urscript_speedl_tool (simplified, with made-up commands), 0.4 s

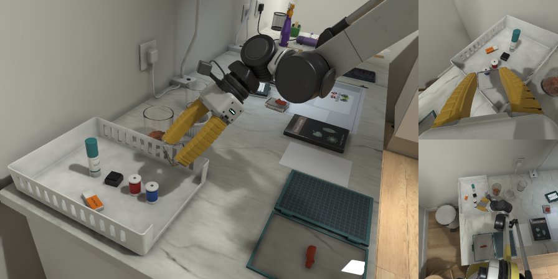R -40 393 538, -63 71 -31, -44 0 90, 53. Camera 509, 5 55 83, 100 -9 0

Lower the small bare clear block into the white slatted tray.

speedl(in_tool([0.097, -0.061, 0.123, 0.49, 0.00, -0.49]), a=5)
rq_move(148)
